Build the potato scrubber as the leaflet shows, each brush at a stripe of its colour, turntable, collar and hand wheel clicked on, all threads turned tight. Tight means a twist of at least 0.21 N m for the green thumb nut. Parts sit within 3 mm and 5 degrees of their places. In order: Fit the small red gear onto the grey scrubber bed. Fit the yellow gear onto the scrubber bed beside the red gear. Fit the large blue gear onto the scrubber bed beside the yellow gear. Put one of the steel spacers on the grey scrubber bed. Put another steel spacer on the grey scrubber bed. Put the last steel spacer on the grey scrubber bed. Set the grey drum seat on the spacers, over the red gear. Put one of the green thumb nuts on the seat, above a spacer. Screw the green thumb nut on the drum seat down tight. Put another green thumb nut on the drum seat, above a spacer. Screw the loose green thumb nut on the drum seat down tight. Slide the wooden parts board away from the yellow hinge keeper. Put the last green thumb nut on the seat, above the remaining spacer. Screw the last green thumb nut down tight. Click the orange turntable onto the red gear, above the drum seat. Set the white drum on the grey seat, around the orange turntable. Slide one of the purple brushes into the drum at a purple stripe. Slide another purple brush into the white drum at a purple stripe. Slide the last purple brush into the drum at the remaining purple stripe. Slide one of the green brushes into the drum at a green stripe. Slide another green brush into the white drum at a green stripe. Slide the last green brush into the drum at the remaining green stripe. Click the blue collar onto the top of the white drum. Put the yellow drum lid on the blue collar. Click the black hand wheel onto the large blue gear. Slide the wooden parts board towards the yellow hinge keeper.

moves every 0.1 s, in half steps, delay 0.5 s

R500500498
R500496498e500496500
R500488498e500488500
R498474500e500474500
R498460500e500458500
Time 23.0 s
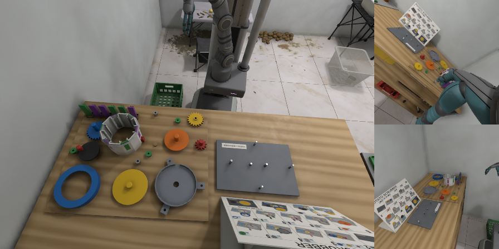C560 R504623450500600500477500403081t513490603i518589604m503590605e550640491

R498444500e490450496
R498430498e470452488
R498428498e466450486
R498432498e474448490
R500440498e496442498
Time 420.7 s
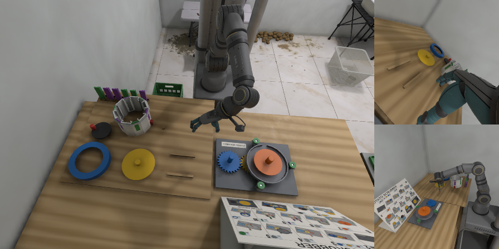C560 R513661338499600499401499510081t512489602i518591603m504592604e539596415

R352498557500532500500
R352500559500530500500
R352502559500530500500
R350504559500530500500
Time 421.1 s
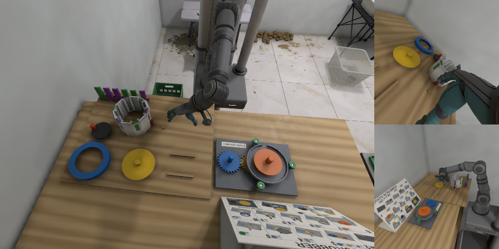C560 R491660347499600499403500526081t513487602i518592603m504593604e535596417

R354510557500530500500
R362518553500528502500
R390528543500522502500
R424536531500516502500
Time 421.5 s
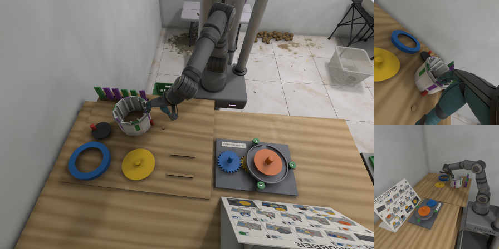C560 R471660355500600500408500540081t513487602i518592603m504593604e532597415

R458530516
hold
hold
R498502500
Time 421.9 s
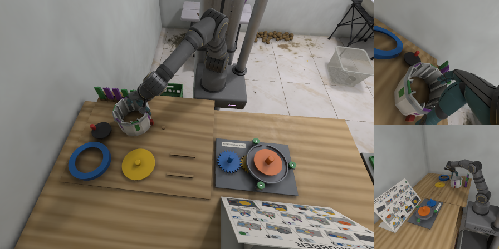C560 R446662364500600500417500555081t513487602i518592603m504593604e522601407

hold
hold
hold
hold
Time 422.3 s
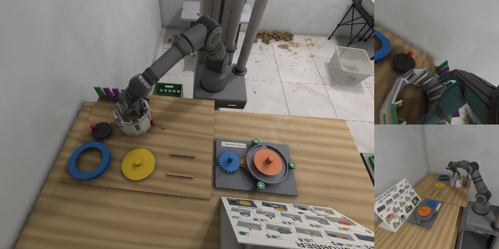C560 R439666367500600500420500560081t513487602i518592603m504593604e519603405

R502500498
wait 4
R502516500
R502532500
R502550500e490506494
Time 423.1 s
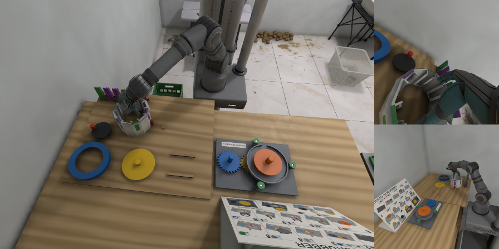C560 R439666367500600500420500560081t513487602i518592603m504593604e519603405

R502556500
R500556500500502500500
R502550500
R500534498
hold
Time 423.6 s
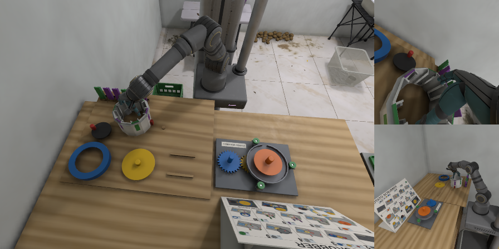C560 R439668367500600499420500560081t513487602i518592603m504593604e519604405

R500508500
hold
hold
hold
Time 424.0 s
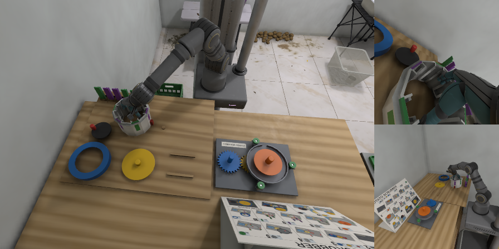C560 R439676367500600500420500560081t513487602i518592603m504593604e518605403

Rt500497498i500503498m500503498
Rt500492496i500509495m500509495
Rt500487492i500514491m500514491
Rt499487492i500513491m500513491
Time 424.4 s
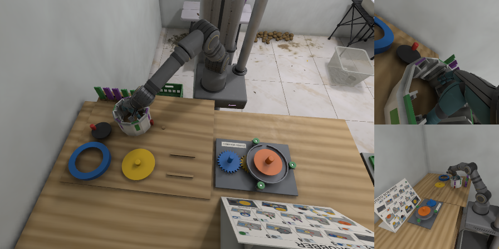C560 R439679367500600500420500560081t513487602i518592603m504593604e518605403

Rt498491493
Rt499491492m500508494
Rt500489490m499510494
Rt502488489i500503498m499511493
Rt502486488i500503497m499512492
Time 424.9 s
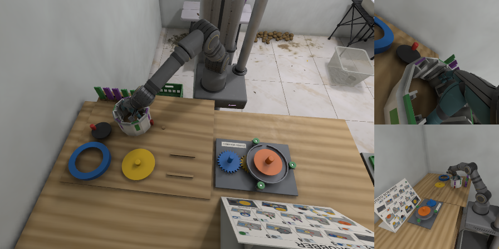C560 R439679367500600500420500560081t513479598i518602597m504601598e518605403

Rt502485488i500504497m499514492
Rt502483487m499515491
Rt502482485i500505497m499517490
Rt503480484m499517490
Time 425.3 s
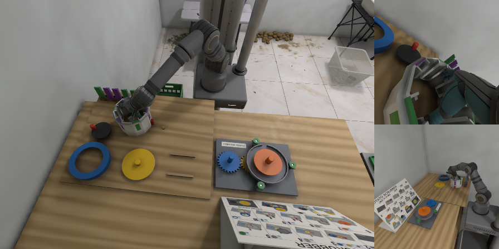C560 R439679367500600500420500560081t511479596i518606593m504601596e518605403

Rt503479483m499518489
Rt503477481i500505496m499519488
Rt503476479m499520487
Rt503475477i501506496m499521486
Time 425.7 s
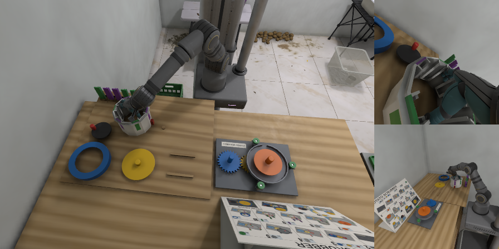C560 R439679367500600500420500560081t512479596i518606593m504602596e518605403

Rt503474475m499522485
Rt503473474i500506496m499523484
Rt502472472m499523483
R502496498t503471472i500507495m498524482
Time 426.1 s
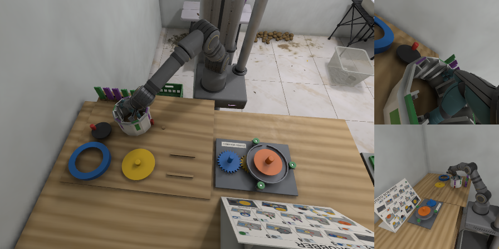C560 R439679367500600500420500560081t512480597i518606593m504602596e518605403

R516484494500494500500m498525481
R534470486500488500500m498526480
R568460473500478500500i500508494m498526479
R598458461502470500500t504471472m498527478
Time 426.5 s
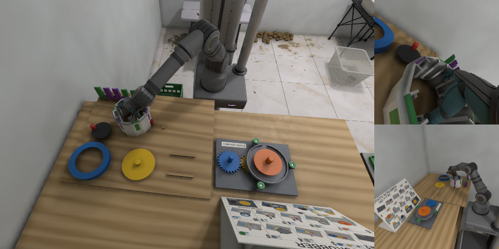C560 R439679367500600500420500560081t513479596i518606593m504603596e518605403

R622462451500462500500
R634464447502458500500m497527477
R638466447500458498500t505470471
R640466447500458498500m497527476
R640466447500458498500
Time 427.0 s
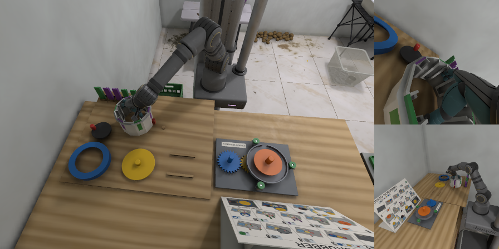C560 R445675365499600499416500555081t513480597i518607592m504604596e522602406

R640468447500456500500
R640468445500456500500i500507495m497527476
R640470447500456500500
R638468445500456500500t505469470
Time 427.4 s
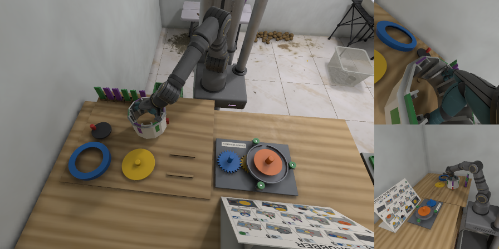C560 R462671358499600500408499538081t513481598i518608592m504605595e529598412

R638470447500456500500m497527476
R638470445502456498500
R640470445500456498500
R640470445500456498500
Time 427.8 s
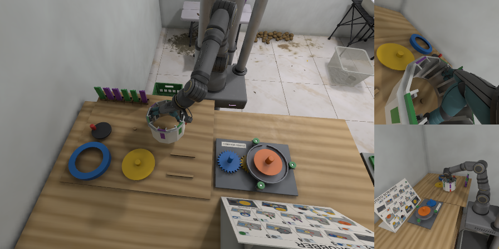C560 R484666350499600499401499517081t514481598i518608591m504605595e535595419

R640472445500456500500
R640472447500456500500
R640474445500456500500i501506495
R640474447500456500500
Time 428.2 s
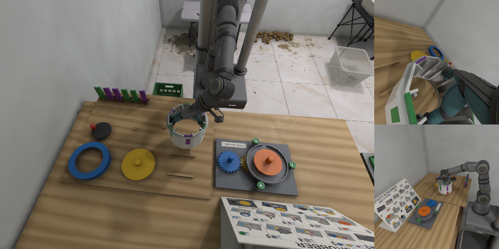C560 R505661342499600499400499493081t514482598i518608592m504606595e538594422

R640474445500456498500t505468469
R640476445500456498500
R640478445498456498500
R640480447498456500500i500505496
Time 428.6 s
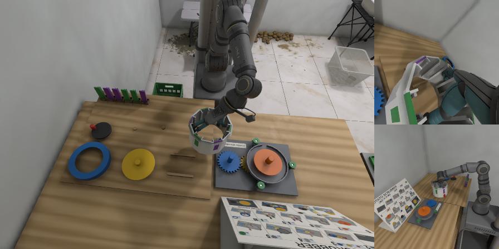C560 R529657332499600500405499468081t514482598i518608591m504606595e541595419

R640482447498456500500
R636488449500456500500
R626496451500460498500t504468468
R600512461500468498500
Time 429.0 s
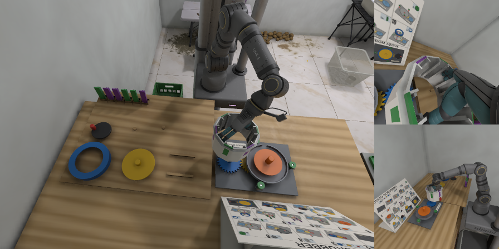C560 R550653324500600500415500447081t515482598i518608591m504606595e545597412

R570524471498478498500
R538522484t503468468m496527475
R518514492498494500500
hold
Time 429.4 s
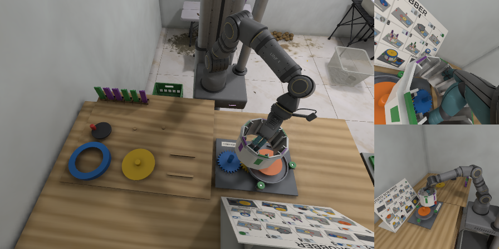C560 R569651317499600499428499431081t515482598i518608591m504606595e549600406

Ri500505497
hold
Ri500504497
Rt503468467
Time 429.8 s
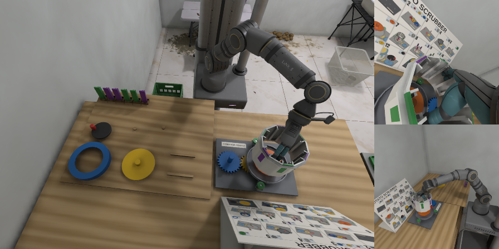C560 R583654311500600499439499421081t515482598i518608591m504606595e553605400

R496498502
R496502502502500498500t504468467
R494508502502498498500i501504497
R494518502504498496500
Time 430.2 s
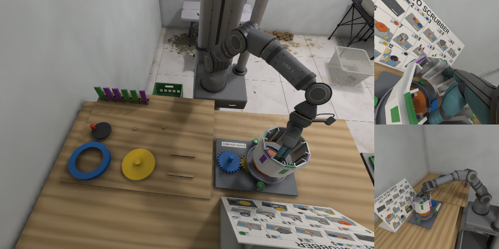C560 R584655311500600499440499420081t514482598i517608592m503606595e553605399

R494526502t505468467
R496536502502498498500
R498542502
R498544500t506468466e494504492
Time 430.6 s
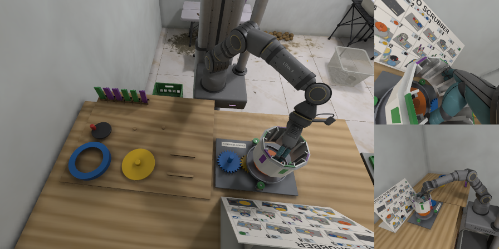C560 R583655311500600499440499420081t513481598i517608591m503606595e553605399

R498540502
R498532500
R498524500
R498514500t506468466
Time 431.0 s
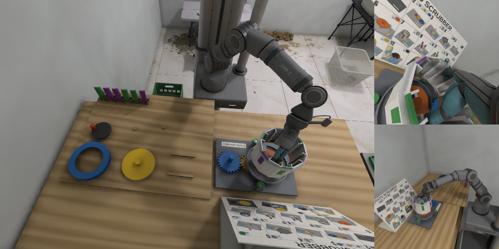C560 R583659311501600501440501420081t513481598i517608591m503606595e553605399

Rt507468466
hold
Rt507468466
Rt508468466i502504497m497527475
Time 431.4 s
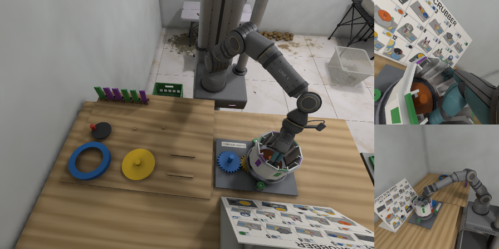C560 R583665311501600501441501419081t513481598i517608591m503606595e552605398

hold
Ri502504498
R498500500t506468466
R500504498500502500500
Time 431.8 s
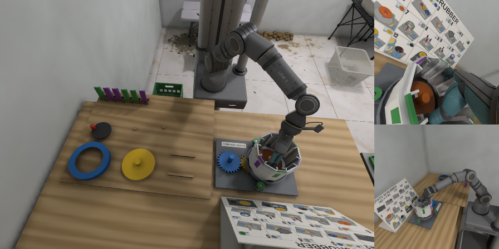C560 R583667311501600501441501419081t513481598i517608591m503606595e552605398

R500508498i501504497
R500510498t506468467
R498512500i500504497m496527475
R498512500i500504497
R498512502
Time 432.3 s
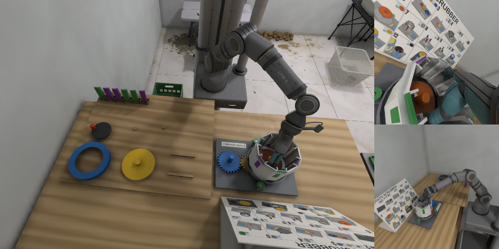C560 R583668311501600501441501419081t514481598i518608592m504606595e552606398

R498510500
R498508500
Rt504468467
Rm496528475
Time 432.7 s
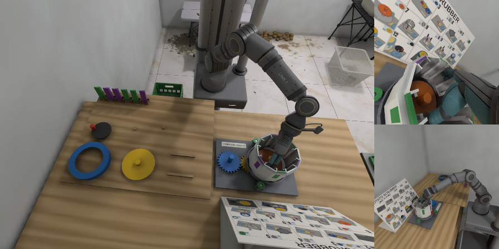C560 R583669311501600501440501420081t514481598i518608592m504606595e553606397

Ri500504496
hold
hold
Rt504468467m495527475
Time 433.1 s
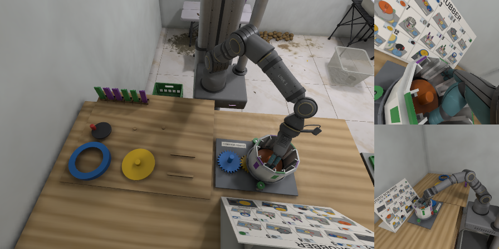C560 R583671311501600501440501420081t514481598i518608592m504606595e553606397

hold
Ri499504498
R498498500t502478484i500501500m498513492
Rt500493497i500494505m500497503
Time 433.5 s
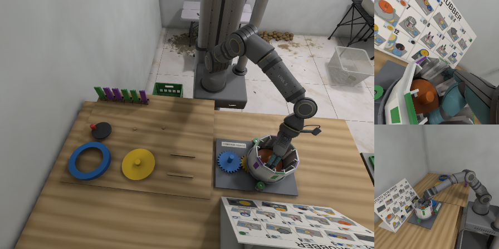C560 R583671311501600501440501420081t514481598i518608591m504606595e553606397

Rt500500501i500488509m500490507
Rt499502500i500488508m500490507
Rt499505502i500489507m500494503
Rt499506503m500494503
hold
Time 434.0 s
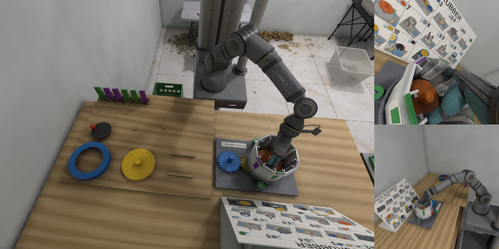C560 R583671311501600500440501420081t513481599i518607592m503605596e553606397

Rt501517505i500487504m500490503
Rt503542502i499468504m500481502
Rt500499499i500501500m500501500
hold
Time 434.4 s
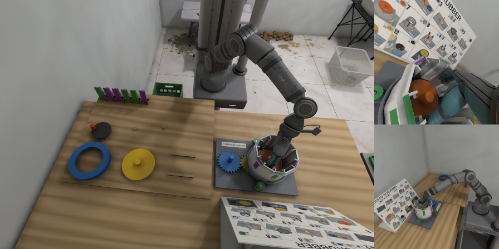C560 R583671311501600501440501420081t513484600i518594601m503595602e553606397

Rt499476496
hold
hold
hold
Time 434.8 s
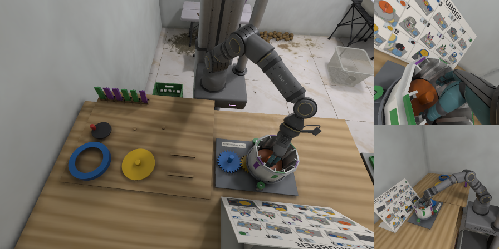C560 R583671311501600501440501420054t514510606i517573606m503581605e553606397

hold
hold
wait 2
R496498500
hold
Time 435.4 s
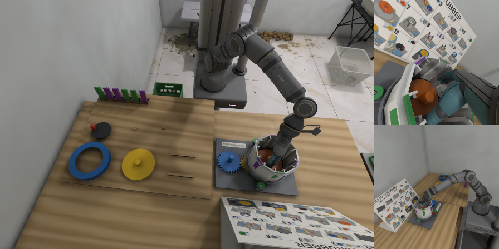C560 R583671311501600501440501420081t513487602i518592603m503593604e553606397

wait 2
R498500500
hold
R498496500
R498482500
R498462500
R498442500
R498428500
R498428500
R498436500
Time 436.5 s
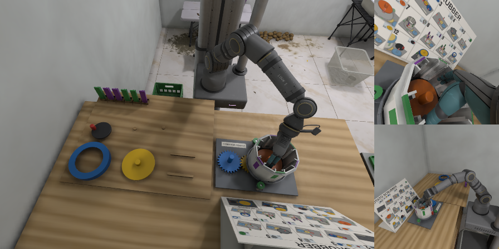C560 R583671311501600501440501420081t513487602i518592603m503593604e553606397

R498456500
hold
hold
hold
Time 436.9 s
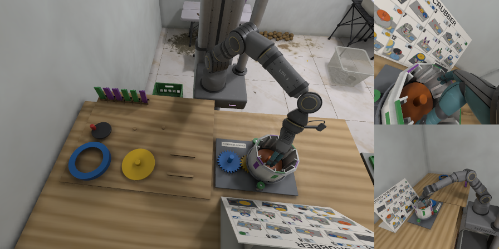C560 R583663311501600501440501420081t513487602i518592603m503593604e552605398

R498498500
hold
hold
hold
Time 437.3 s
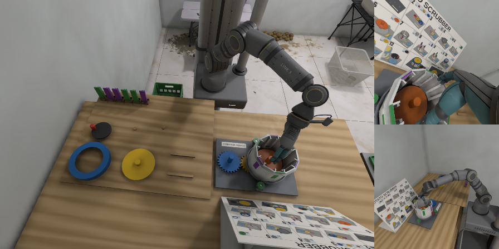C560 R583656311501600501440501420081t513487602i518592603m503593604e552605399

Rt500501501i501499501m501499501
Rt500502501i502498501m501498501
Rt500503501m502497501
Ri502498501
Rt500501501
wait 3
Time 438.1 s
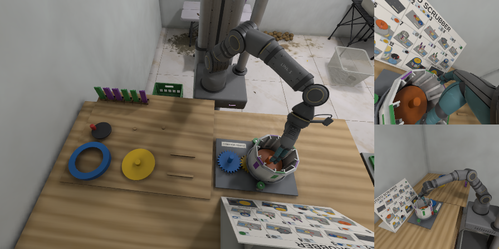C560 R583656311501600501440501420081t513487602i519592603m504592604e552605399

R492472504t500508501i500497501m500496500
R480448508500498502500t500513501i500492501m500491500
R450430524500496502500t500516501i500488501m500487500
R416430543500492504500t500513500i500488500m500487500
R386444557500490504500t500513500i500489500m500488500
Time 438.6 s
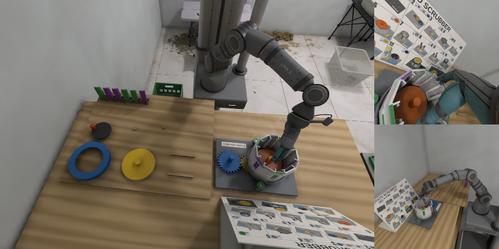C560 R583656311501600501440501420081t513489603i520590604m505590605e552605399

R371456567500490504500t500514500i500488500m500488500
R363470571500490504500t500514500i500488500m500488500
R359480571500488504500t500512500i500488500m500488500
R357486573500488504500t500503500i500488500m500488500
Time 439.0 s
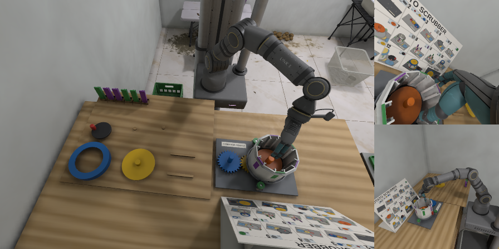C560 R580649313500600501441501419065t513502604i520580605m505580605e551603401

R357490571498488506500t500502500i500495500m500495500
R357494573498490506500t500502500i500495500m500496500
R359496573498488506500t501514496i499494498m500495498
R357498573500488504500t500501500i500498500m500498500
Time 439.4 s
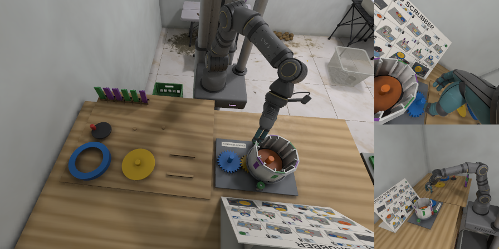C560 R560642323498600500446499416036t513518604i520566605m505565605e544596417

R359500571500488504500t500507498i499495499m500496499
R359502571500488504500t502518493i499490497m499491496
R359504571500490506500t500502500i500498500m500498500
R359504571498488506500t499493502i501504501m500503501
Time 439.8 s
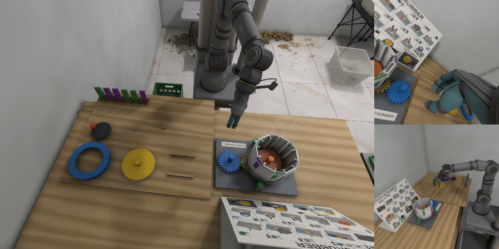C560 R536641335495600499452497412020t513523604i520556605m505556605e541593438

R359506571498488506500m501507503
R357506571498488504500
R357508571500488504500t500496501
R357510571500488506500
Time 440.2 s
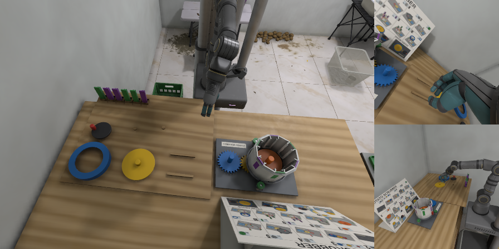C560 R517641345494600498457495410002t514535601i519549603m505550602e540594447

R359510571498488506500
R359512571498488506500
R359512573498488506500
R357514573500490506500e446506496
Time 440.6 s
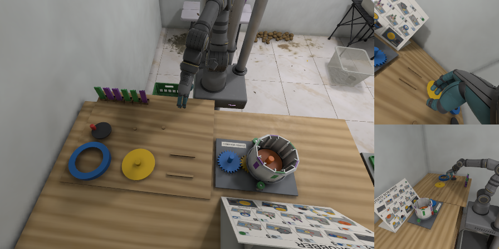C560 R496642356492600496463493407018t512524604i520555605m506556605e538596454

R357516573498490506500
R357516571498490506500
R359518571498488504500
R359522571498488506500
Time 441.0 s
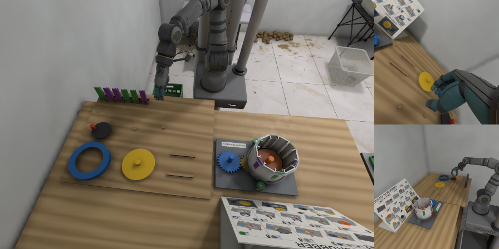C560 R474643367490599494469492405020t513523604i520555605m506556605e533597456

R359526573498488504500
R359530573500490504500
R359534571500490504500
R361540569500490504500
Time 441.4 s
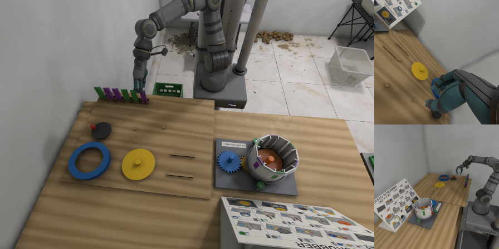C560 R453645378488599492475489404020t513523604i520555605m506556605e524599456

R365546567498490504500
R375560563498490504500
R388572557498492504500
R420578541
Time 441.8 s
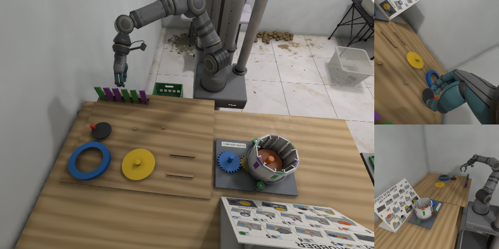C560 R431648389487599490482487402020t513523604i520555605m506556605e509606458

R452574524
R478552510
hold
hold
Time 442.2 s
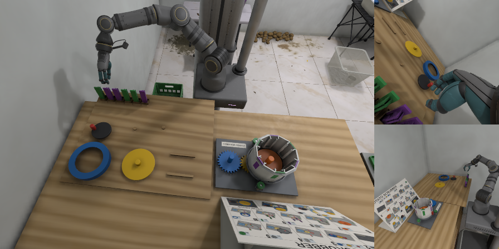C560 R411655399486598488488486402020t513523604i520555605m506556605e492619457

hold
hold
hold
hold
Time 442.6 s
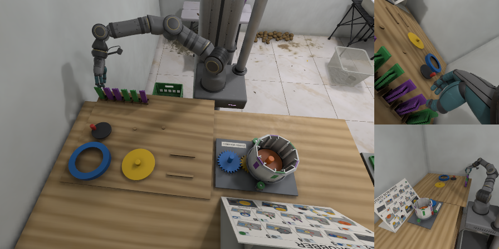C560 R402666403485598487490486402020t513523604i520555605m506556605e485629455

hold
R504498496
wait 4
R500514496500498500500
R502530496
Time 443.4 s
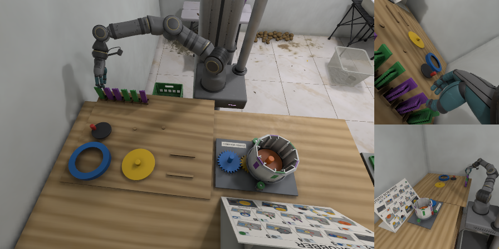C560 R402667403485598487489486402020t513523604i520555605m506556605e485630456

R502542496502496500500
R502542496
R502530498
R500516498
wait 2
